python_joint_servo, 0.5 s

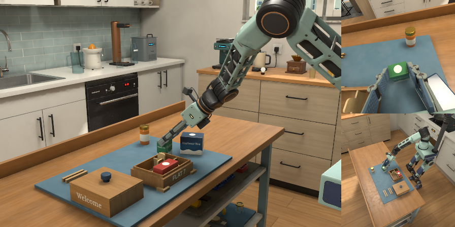R joints -54 47 -54 118 -54 -37 -109, 641 142 79, 68 22 -69, 31 -95 0, 51. Torso joints 365. Base. Camera -183 973 497, 67 -69 -27, -72 -70 -1
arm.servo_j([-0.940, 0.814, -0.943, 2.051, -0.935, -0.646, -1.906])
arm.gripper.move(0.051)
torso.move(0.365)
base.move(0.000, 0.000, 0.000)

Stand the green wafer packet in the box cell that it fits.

arm.servo_j([-0.910, 0.728, -0.951, 2.045, -1.104, -0.697, -1.908])
arm.gripper.move(0.048)
